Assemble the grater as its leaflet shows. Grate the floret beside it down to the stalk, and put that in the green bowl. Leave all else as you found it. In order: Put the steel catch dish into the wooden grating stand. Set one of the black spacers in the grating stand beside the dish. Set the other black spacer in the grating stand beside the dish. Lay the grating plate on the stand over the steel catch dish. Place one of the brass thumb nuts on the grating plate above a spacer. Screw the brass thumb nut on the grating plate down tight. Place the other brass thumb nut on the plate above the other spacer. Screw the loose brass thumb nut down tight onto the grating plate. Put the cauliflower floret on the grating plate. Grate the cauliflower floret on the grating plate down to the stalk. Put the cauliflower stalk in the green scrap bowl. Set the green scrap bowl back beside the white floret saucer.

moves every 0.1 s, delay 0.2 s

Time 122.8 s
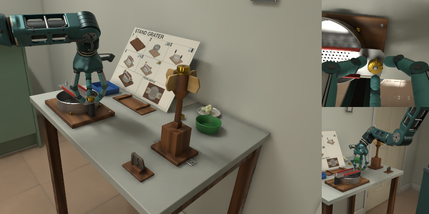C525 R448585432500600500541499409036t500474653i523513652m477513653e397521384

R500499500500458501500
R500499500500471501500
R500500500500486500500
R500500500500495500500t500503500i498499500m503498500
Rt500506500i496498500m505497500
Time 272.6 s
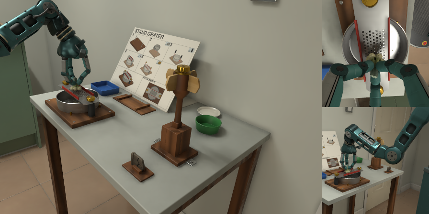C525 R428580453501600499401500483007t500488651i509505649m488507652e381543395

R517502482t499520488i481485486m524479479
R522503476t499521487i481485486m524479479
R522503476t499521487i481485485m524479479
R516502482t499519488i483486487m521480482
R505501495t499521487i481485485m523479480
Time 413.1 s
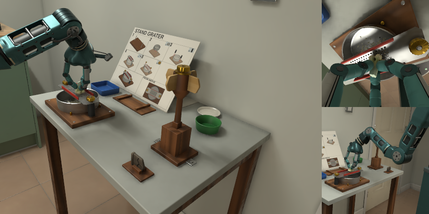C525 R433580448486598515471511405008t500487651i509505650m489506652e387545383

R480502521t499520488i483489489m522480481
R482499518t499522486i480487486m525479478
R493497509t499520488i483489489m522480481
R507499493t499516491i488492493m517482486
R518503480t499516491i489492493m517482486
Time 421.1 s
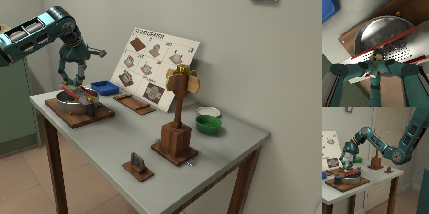C525 R428580454486598515471511405007t500488651i509505649m489506651e385545385

R513503487t499516491i487491491m518482485
R521504476t499513493i490493494m515483488
R523500474t499515492i490493494m516482487
R523497476t499516491i488492493m517482486
R521496479t499518490i485490490m520481484
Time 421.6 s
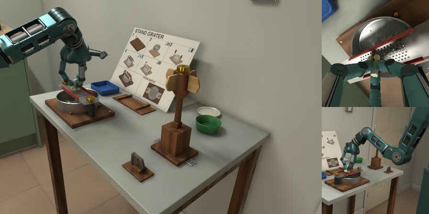C525 R430581450485598515471511405008t500488651i509505650m489506651e385545384

R509502492t499519488i483489488m521480482
R495507506t499519488i484489488m521480482
R484507515t499513492i491493494m514483488
R481502519t499512494i491493495m513484489
R479503521t499517490i487491492m519481484
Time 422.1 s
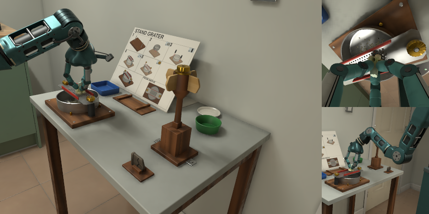C525 R435581446486598515471511405007t500488651i509505650m489506651e388545383

R479504522t499521488i483489489m523479481
R480501520t499523485i480487486m525478477
R485498515t499523486i480487487m525478478
R499499502t499520488i483489489m523479481
R513502487t499516491i489492493m517482485
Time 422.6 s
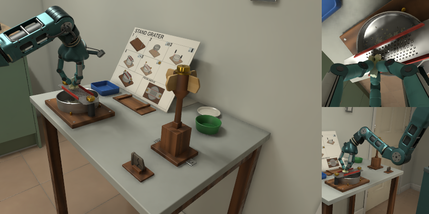C525 R425580456486598515471510405007t500488651i509505650m489506651e384545386

R521504476t499515492i489492493m516482486
R524501474t499516491i489492493m517482486
R523497476t499516491i489492493m517482486
R520496479t499517490i486490490m519481484
R509501491t499519489i483489488m521480482
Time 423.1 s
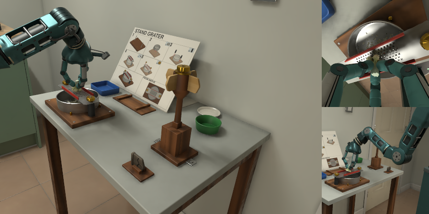C525 R433580448485598516471511405008t500488651i510505651m489506651e386545384

R496506505t499520488i483489488m522479481
R484507516t499515492i489492493m516483487
R480503520t499515492i489493493m516483487
R479503521t499517490i487491492m519481485
R479503521t499520488i483489489m522479481
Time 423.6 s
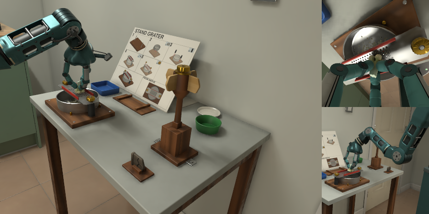C525 R432580449486598515471511405007t500487651i509505650m489506651e386545384

R481501520t499523486i480487487m525478478
R485498515t499523486i480487487m525478478
R498500502t499523486i481488487m525478478
R513503487t499516491i487491491m517482485
R521504477t499513493i490493494m514483488
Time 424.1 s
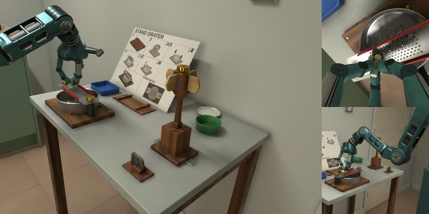C525 R425580456486598515471510405007t500488651i509505650m489506651e384545386

R523501474t499514492i490493494m515483487
R524497475t499516491i488492492m517482486
R522495478t499518489i485490489m519481484
R513496487t499519489i484490489m520480483
R505498495t499515492i490493494m515483488
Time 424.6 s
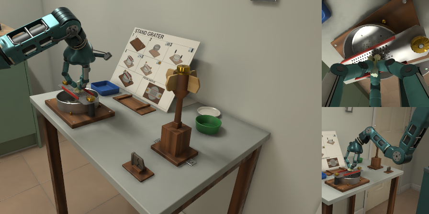C525 R436580445485598515471511405007t500488651i509505650m489506651e388545383

R500499499t499515492i490493494m515483488
Rt499515492i490493494m515483488
Rt499515492i489493493m515483488
R499501501t499515492i490493493m515483488
R495505506t499514492i490493494m515483489
